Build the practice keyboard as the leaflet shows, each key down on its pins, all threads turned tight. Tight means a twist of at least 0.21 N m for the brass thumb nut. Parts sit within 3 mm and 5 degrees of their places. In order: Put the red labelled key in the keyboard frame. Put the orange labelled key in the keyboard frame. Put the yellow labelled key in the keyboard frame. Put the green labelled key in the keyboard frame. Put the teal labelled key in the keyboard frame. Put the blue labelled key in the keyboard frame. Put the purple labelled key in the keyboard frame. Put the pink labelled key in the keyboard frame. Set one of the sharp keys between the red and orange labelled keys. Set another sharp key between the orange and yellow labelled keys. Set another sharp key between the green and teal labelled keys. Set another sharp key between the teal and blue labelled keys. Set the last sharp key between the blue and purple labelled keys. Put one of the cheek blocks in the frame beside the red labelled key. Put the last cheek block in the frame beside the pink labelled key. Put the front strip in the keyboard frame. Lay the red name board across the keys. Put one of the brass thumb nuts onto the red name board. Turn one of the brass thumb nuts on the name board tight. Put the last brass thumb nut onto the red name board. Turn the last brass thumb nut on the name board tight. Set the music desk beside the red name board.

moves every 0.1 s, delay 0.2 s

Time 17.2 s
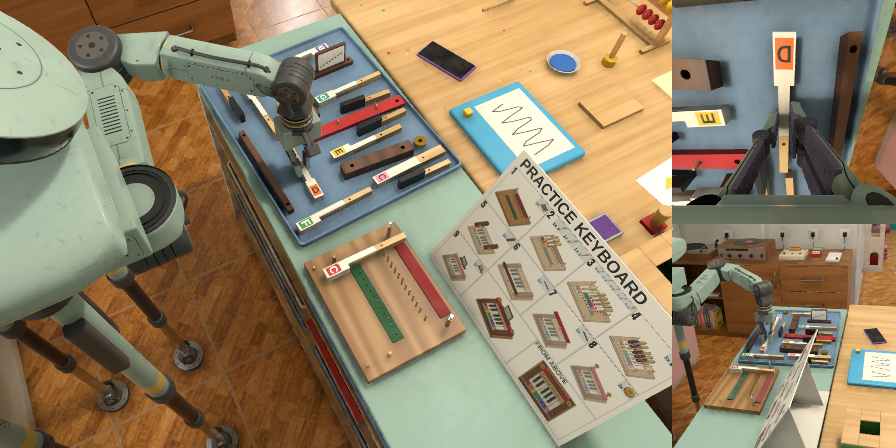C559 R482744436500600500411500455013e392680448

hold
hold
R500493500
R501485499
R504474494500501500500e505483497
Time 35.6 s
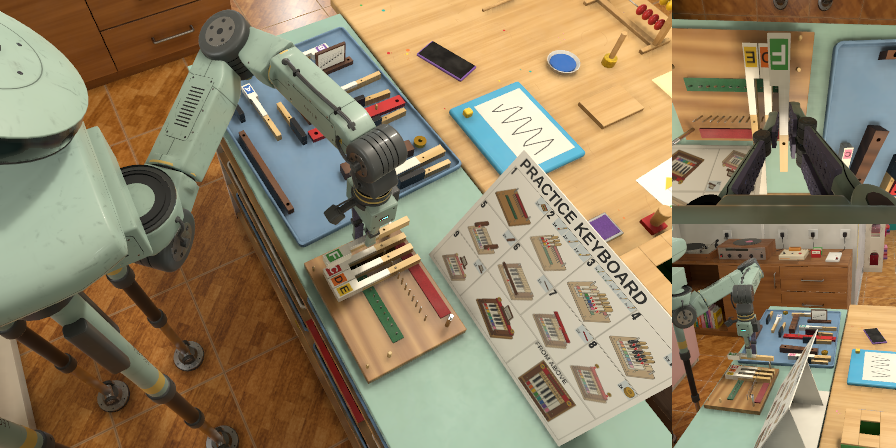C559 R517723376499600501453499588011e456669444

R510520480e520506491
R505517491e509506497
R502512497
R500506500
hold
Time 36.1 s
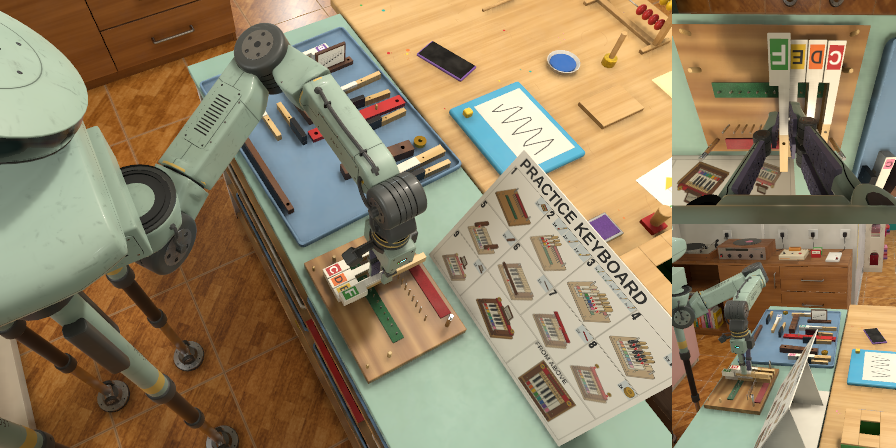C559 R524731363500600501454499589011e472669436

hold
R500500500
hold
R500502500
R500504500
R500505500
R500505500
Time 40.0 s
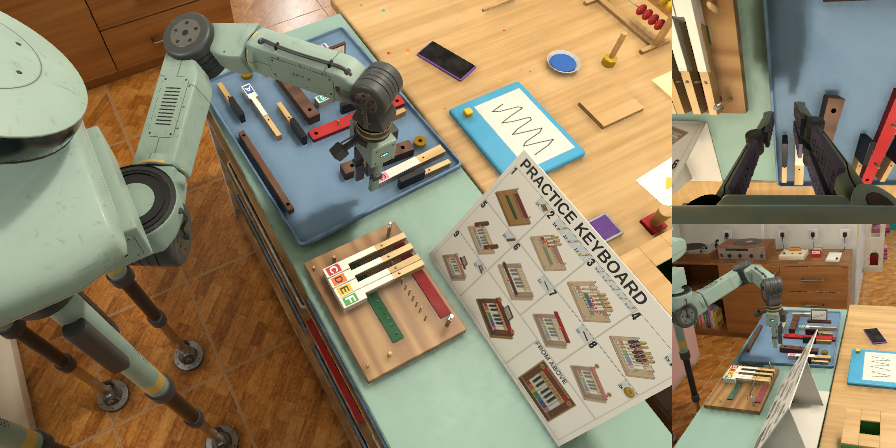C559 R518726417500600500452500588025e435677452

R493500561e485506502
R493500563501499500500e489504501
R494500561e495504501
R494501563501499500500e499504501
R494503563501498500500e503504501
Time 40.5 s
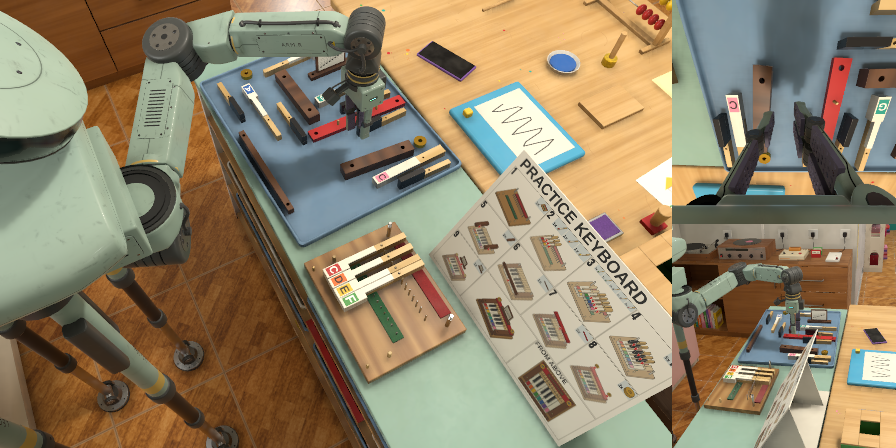C559 R514726451500600500450500587025e425681454

R494505560e505502500
R494508557e510505501
R495511554e513506501
R497517540e511507501
R499520527
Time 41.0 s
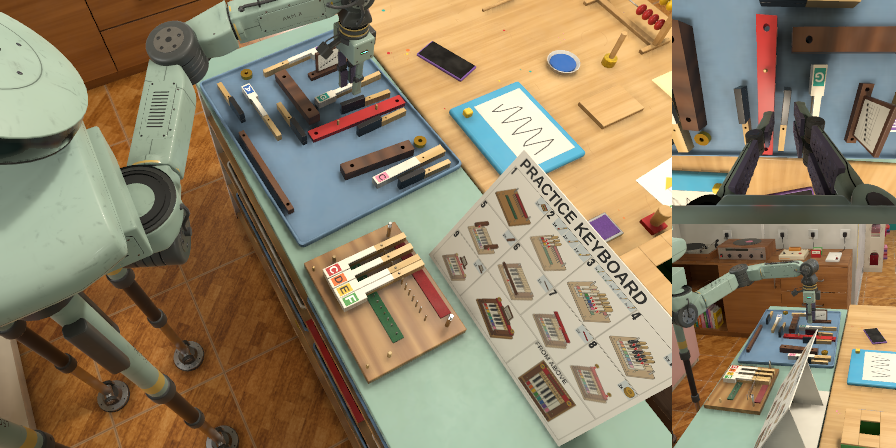C559 R510728485500600499448501586025e427683454

R500518513
R501513504
hold
R501502500
hold
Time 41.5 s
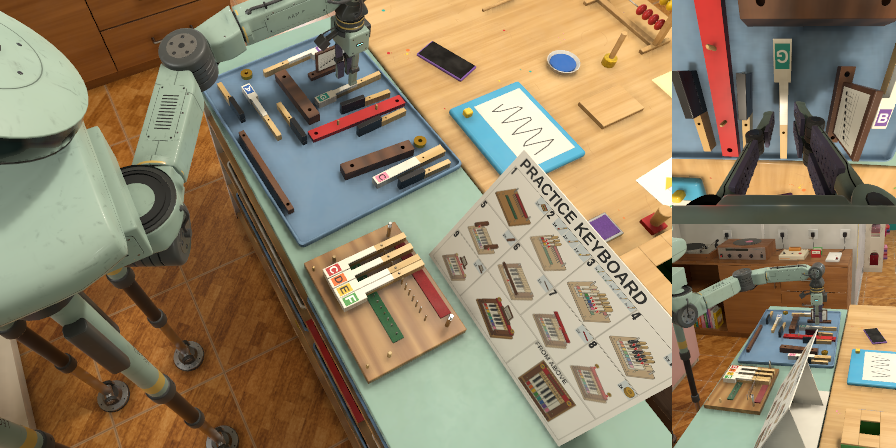C559 R509737498500600500449500586025e430688455

hold
R500508499
R500514500
R500515500
R500511500
R500506500
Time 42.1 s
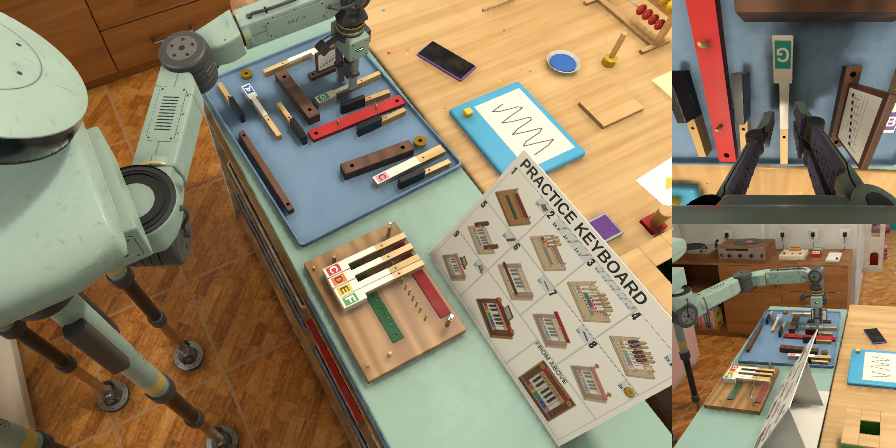C559 R509741498500600500449500586025e430690455

hold
hold
R500499500500500500475
hold
hold
hold
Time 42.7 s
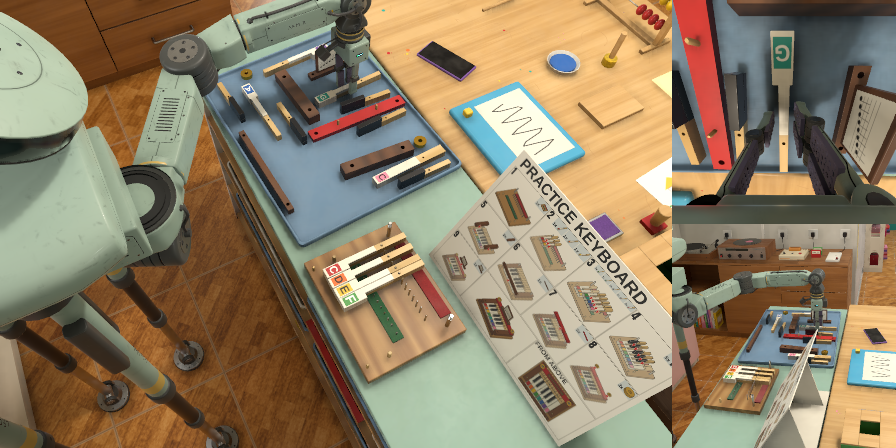C559 R509744498500600500449500586024e430691455

hold
hold
hold
hold
hold
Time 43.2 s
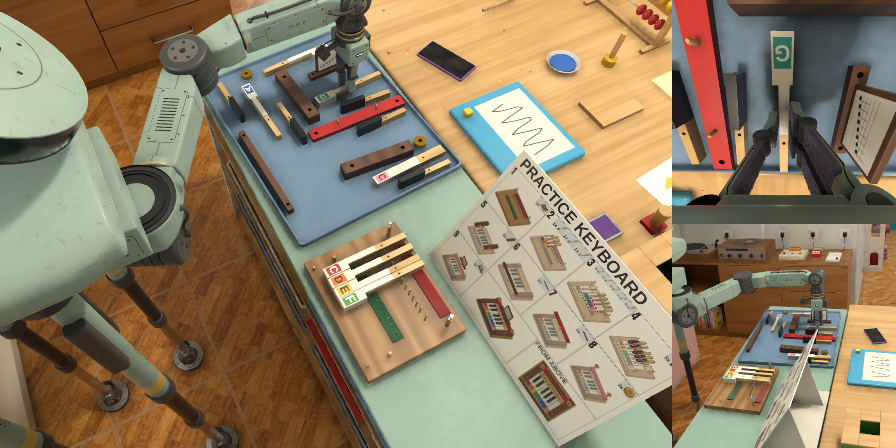C559 R509744498500600500449500586012e430691455

hold
R500493500
R500485498
R501473491e501484499
R502465482e499479498
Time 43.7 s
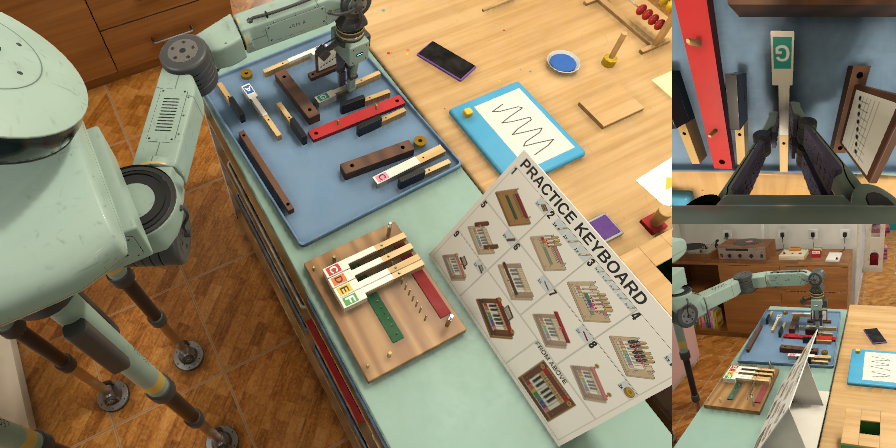C559 R509743498500600500449500586011e430691455

R504464468e493480497
R506469454e491483497
R508479444e493488498
R508487441e496494499
R508494439498501500500e498495499
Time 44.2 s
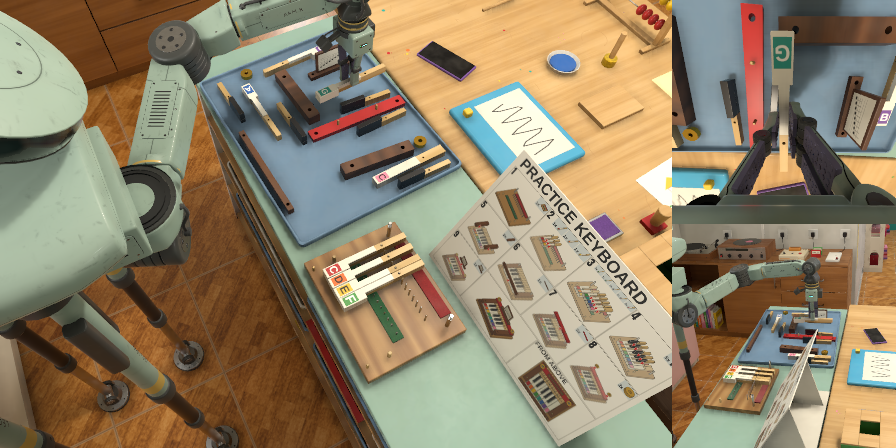C559 R511726484500600501448499586011e427681454

R508498438498502500500e503496499
R508499437e506496499
R508500437499501500500e509496499
R509501437499501500500e515495498
R509501438e519494497
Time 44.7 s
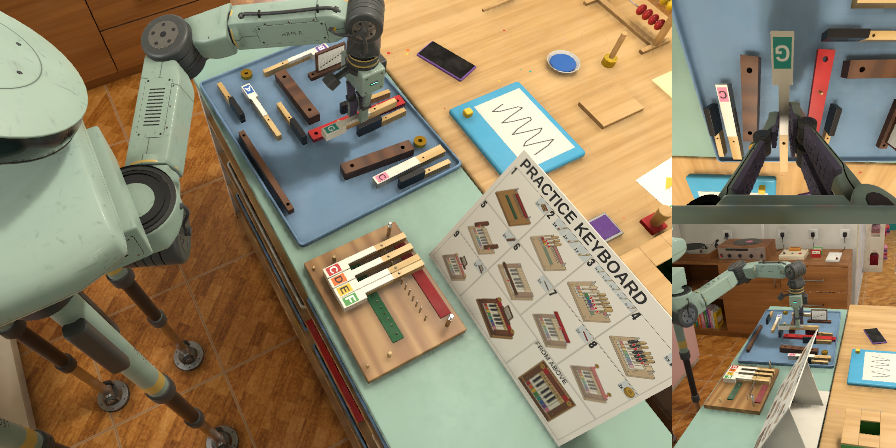C559 R515722451500600501450499587011e426678453

R509500436499501500500e523493496
R508500437499502500500e527493495
R508500439e530492493
R509500437e534492491
R508500438499501500500e536491488
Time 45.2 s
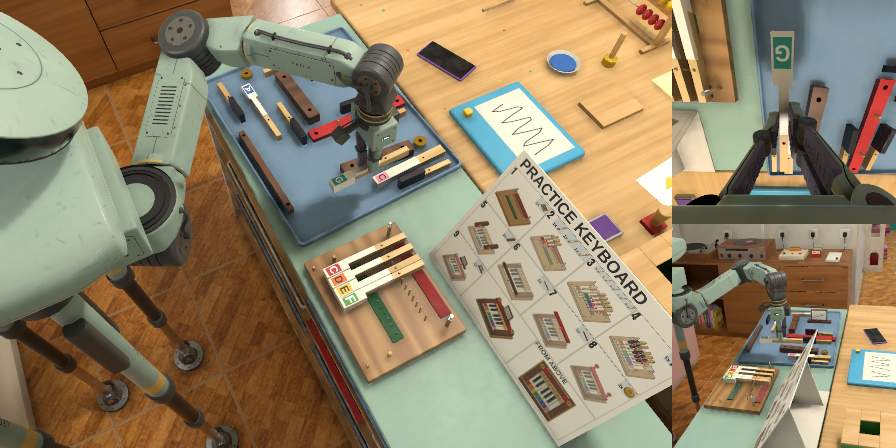C559 R519722418500600501452499588011e437674451

R508501439e538490485
R508502438499501500500e541491482
R508504438e542491479
R508507440e543496477
R507509447e543512479
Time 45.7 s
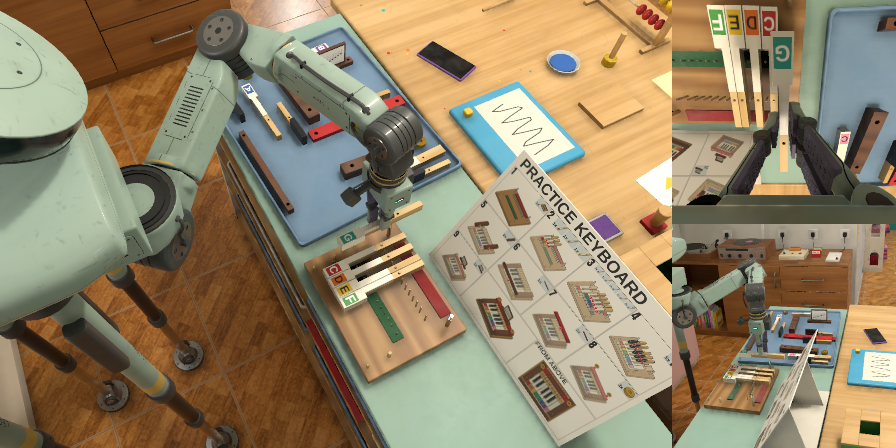C559 R524723384500600501453499588011e457668444

R506514458499501500500e537518483
R505518471
R502516485
R500512495500500499500
R500506499
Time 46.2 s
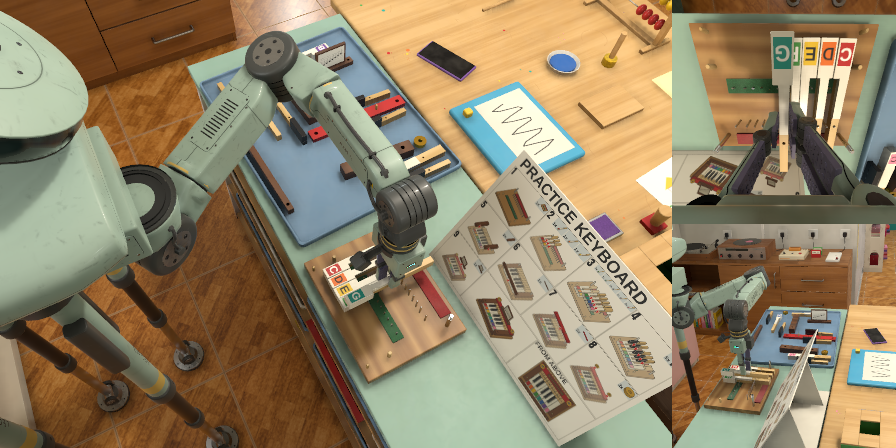C559 R527729358499600500454499589011e477672433

hold
hold
hold
R500501501
R500503500
R500505500
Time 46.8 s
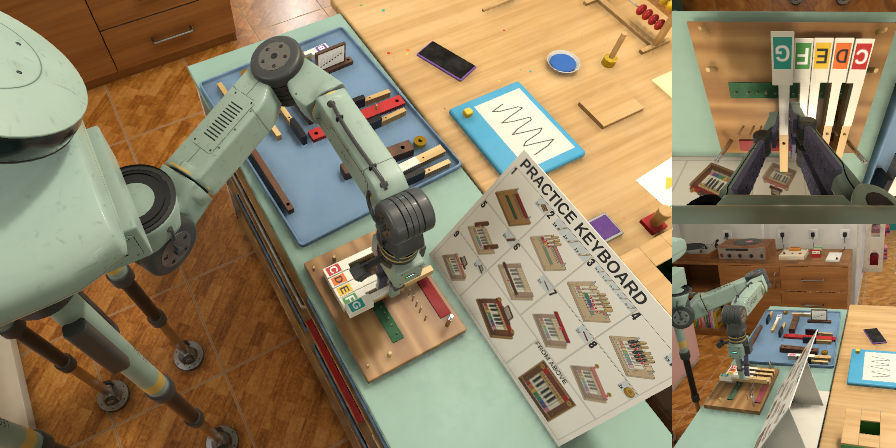C559 R527732357500600500454500589011e478673433

R500505500
R500505500
R500504500
R500504500
R500505500
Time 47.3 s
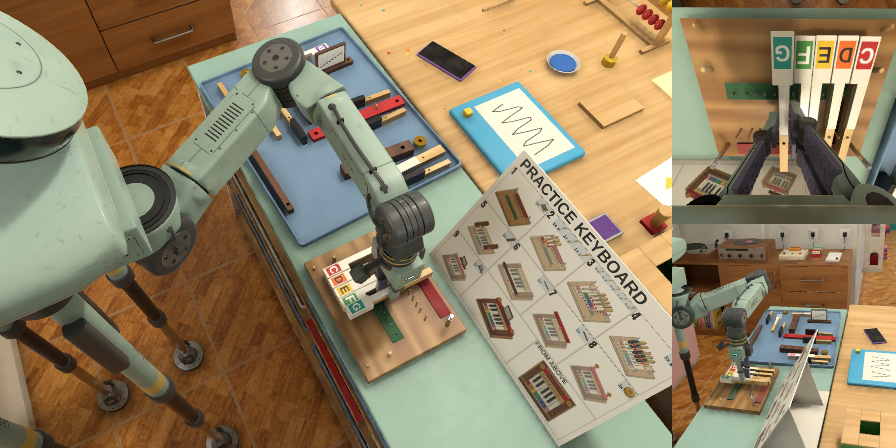C559 R527735357500600500454500589011e479674433

R500505500
R500505500
R500504500
R500505500
R500504500
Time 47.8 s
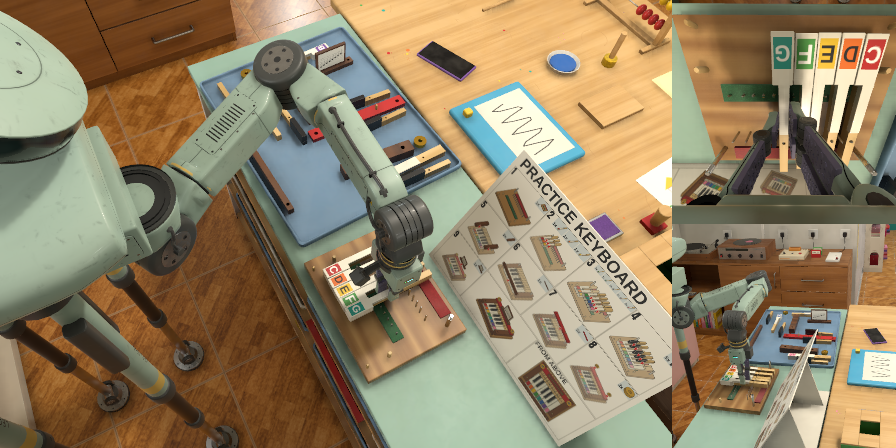C559 R527738357500600500454500589011e479676433

hold
hold
R500500500500500500510
hold
hold
hold
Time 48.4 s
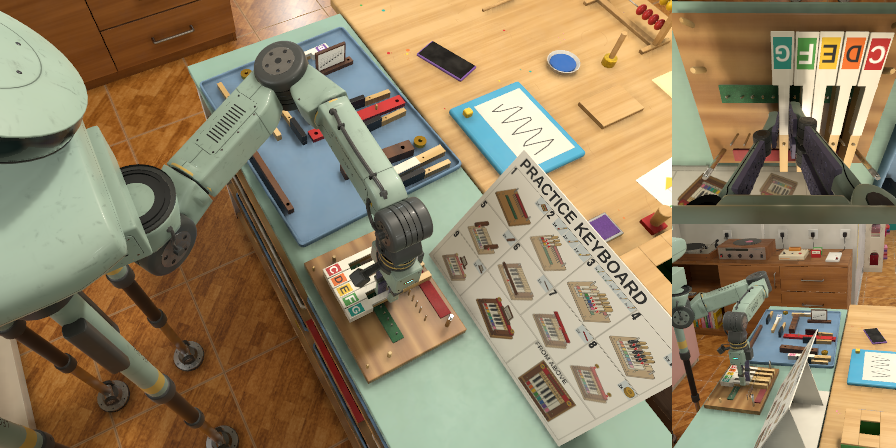C559 R527739357500600500454500589012e479677434

hold
R500501501500500500493
hold
hold
hold
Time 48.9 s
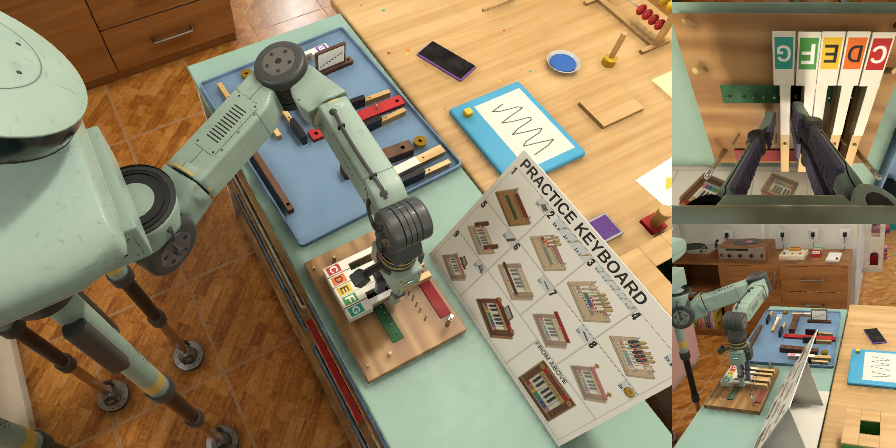C559 R527739357500600500454500589019e479677434

hold
R499493500
R498487503500500500510
R492485513e485491508
R485487526500502500500
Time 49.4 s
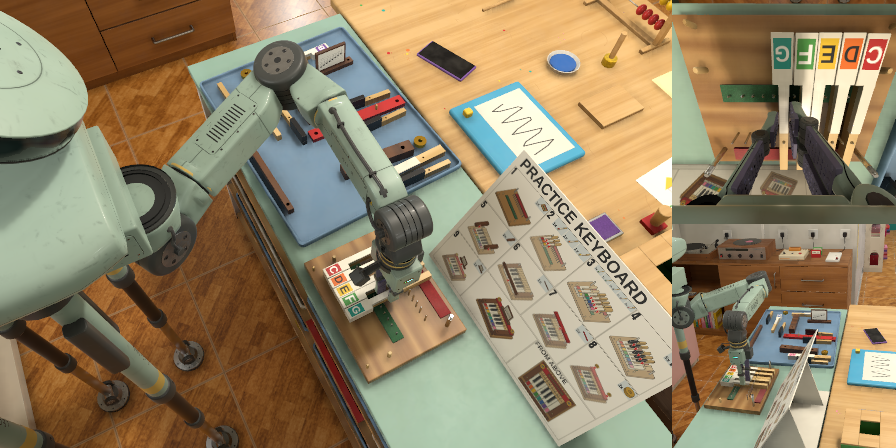C559 R527737357500600500454500589014e479676434

R477491540500506500500
R471494550500511500500
R468497555500517501500e442513530
R467500556501521501500e439516526
R467501557501524501500e437519521
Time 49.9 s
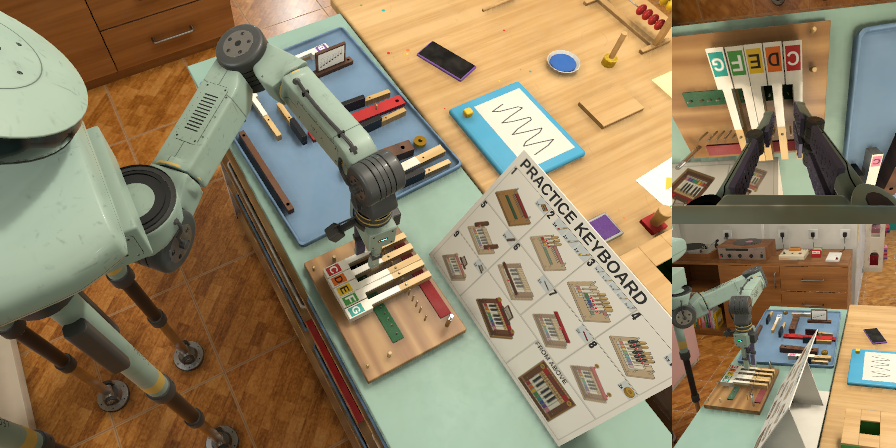C559 R516731376501600500465501594024e461677445

R468500555500525501500e439523515
R468500556500526501500e434510508
R467501556501526501500e433500501
R467500556501526501500e434494495
R467500557501526500500e439498490
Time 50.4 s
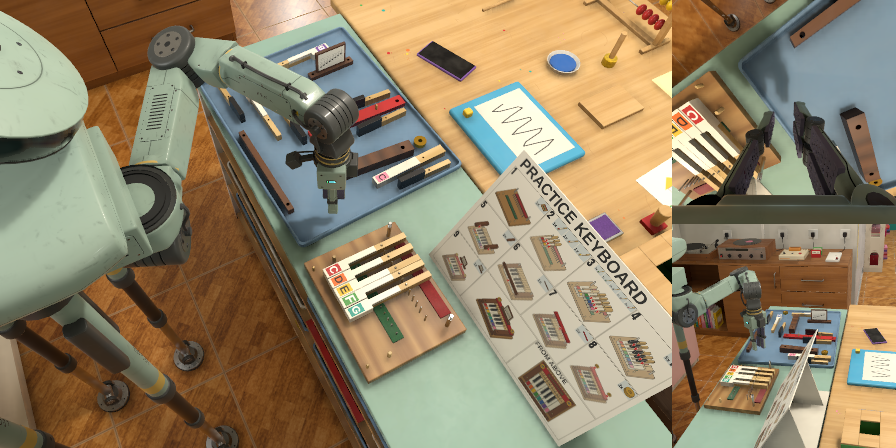C559 R498731407501600499510501600024e426686455

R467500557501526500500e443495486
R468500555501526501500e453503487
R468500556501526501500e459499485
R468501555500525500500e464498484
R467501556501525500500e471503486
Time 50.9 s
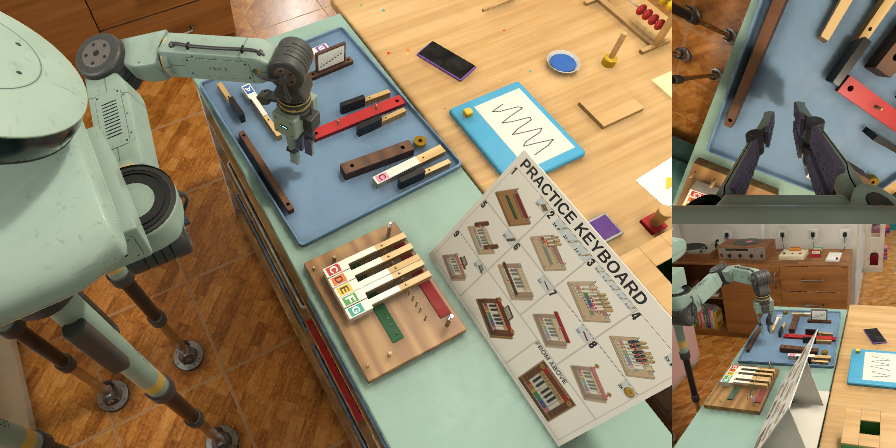C559 R480731437500600499555500583024e394686450

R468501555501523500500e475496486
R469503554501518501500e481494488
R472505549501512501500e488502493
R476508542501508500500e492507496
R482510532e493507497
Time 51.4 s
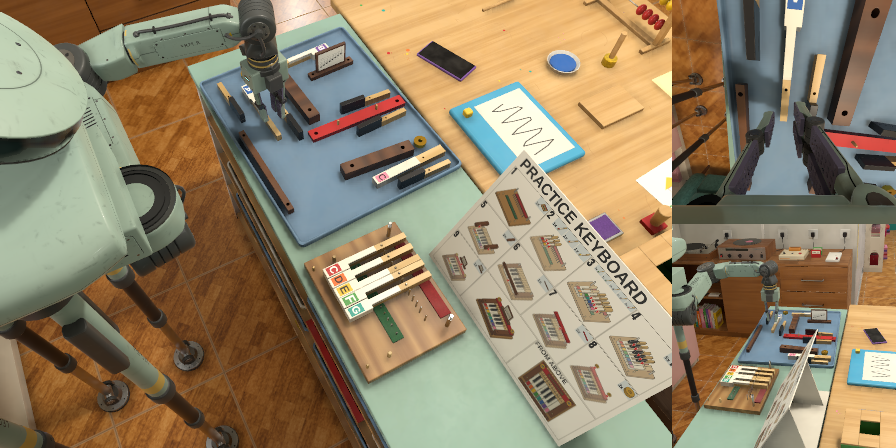C559 R463732467500600499583501556024e378685442

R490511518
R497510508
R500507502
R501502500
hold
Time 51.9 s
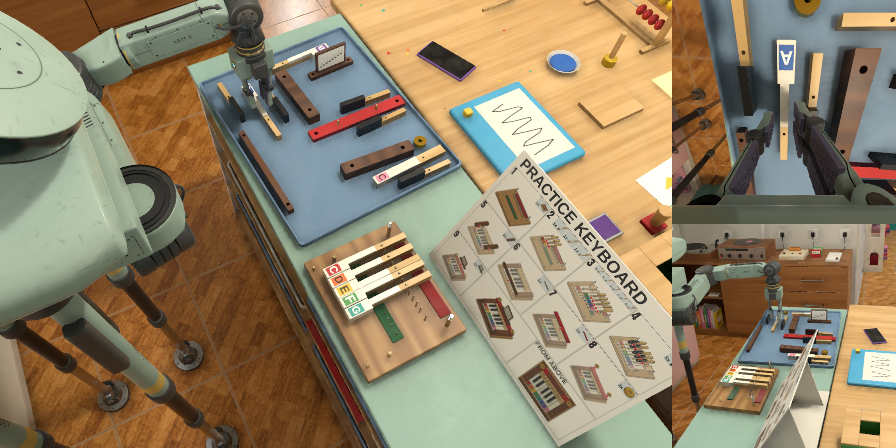C559 R456737479500600499586500551024e375688441

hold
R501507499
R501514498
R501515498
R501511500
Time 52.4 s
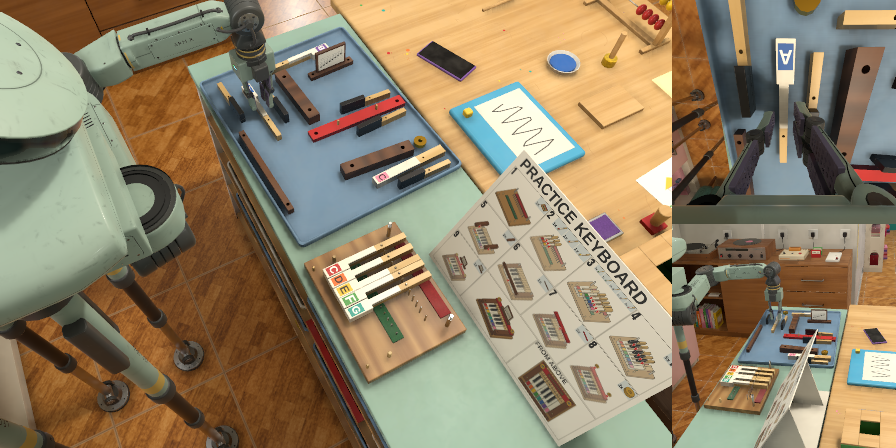C559 R456740479500600500586500551024e375689441

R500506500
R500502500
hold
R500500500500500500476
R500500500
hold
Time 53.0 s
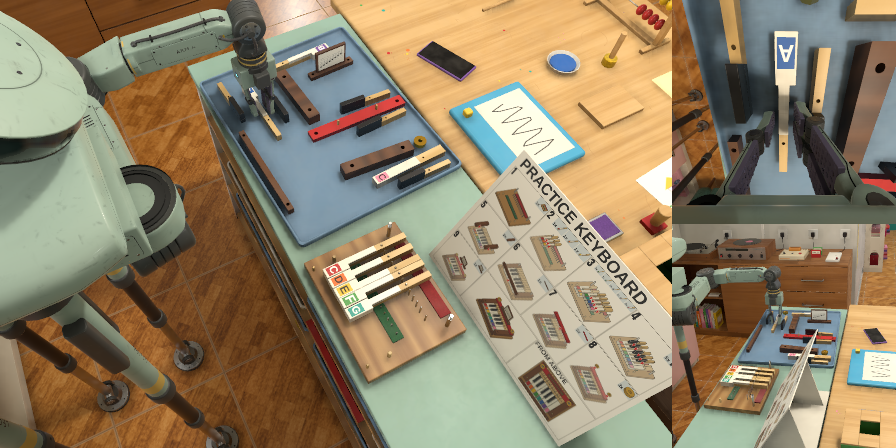C559 R456744478500600500586500551024e375692441

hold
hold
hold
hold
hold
